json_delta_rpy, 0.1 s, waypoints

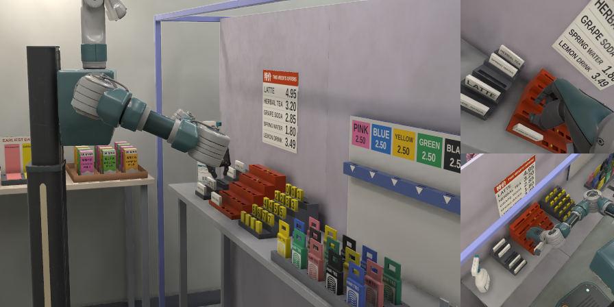R 440 169 107, 17 4 -98, 96 20 18, 10, tips 15 29 125, 15 64 126, 7 43 73, -10 40 65, -21 39 59. Base. Camera 218 -1996 519, 12 98 -16, 99 -12 0

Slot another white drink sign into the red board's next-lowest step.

{"arm": {"position": {"x": 31.6, "y": 92.9, "z": 11.7}, "rotation": {"roll": -0.2, "pitch": 0.9, "yaw": -0.5}, "thumb": {"thumb_x": 0.1, "thumb_y": -0.1, "thumb_z": 0.0}, "index": {"index_x": -0.1, "index_y": -0.4, "index_z": 0.0}, "middle": {"middle_x": -1.0, "middle_y": 0.1, "middle_z": 1.6}, "ring": {"ring_x": 0.0, "ring_y": 0.1, "ring_z": 0.3}, "little": {"little_x": 0.1, "little_y": 0.0, "little_z": 0.4}}, "base": {"forward": 0.0, "left": -0.2, "turn_left": 0.0}}
